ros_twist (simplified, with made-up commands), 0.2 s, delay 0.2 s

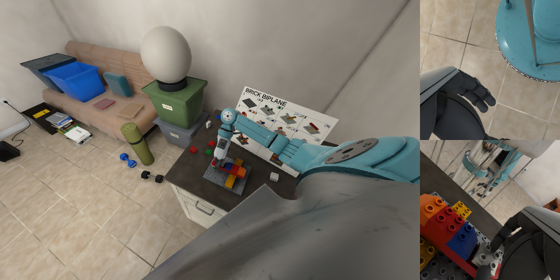R 351 -288 969, 0 0 -100, -47 88 1, 16, tips 18 25 107, 17 67 108, 7 44 63. L -75 280 593, -69 6 -72, -73 -3 69, 52, tips 15 -13 124, 21 -80 125, 4 -80 125. Base. Head -34 49. Camera 89 -44 1534, 54 -37 -75, -57 -82 0

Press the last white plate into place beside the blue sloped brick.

right_twist: {linear: {x: -0.007, y: -0.001, z: -0.012}, angular: {x: 0.01, y: 0.01, z: 0.02}}
right_gripper: {position: 0.000}
right_thumb: {thumb_x: 0.000, thumb_y: 0.000, thumb_z: 0.000}
right_index: {index_x: 0.000, index_y: 0.000, index_z: 0.000}
right_middle: {middle_x: 0.000, middle_y: 0.000, middle_z: 0.000}
left_twist: {linear: {x: 0.000, y: 0.000, z: 0.000}, angular: {x: 0.00, y: 0.00, z: 0.00}}
left_gripper: {position: 0.052}
left_thumb: {thumb_x: 0.000, thumb_y: 0.000, thumb_z: 0.000}
left_index: {index_x: 0.000, index_y: 0.000, index_z: 0.000}
left_middle: {middle_x: 0.000, middle_y: 0.000, middle_z: 0.000}
cmd_vel: {linear: {x: 0.000, y: 0.000}, angular: {z: 0.00}}
head: {pan: 0.00, tilt: 0.00}
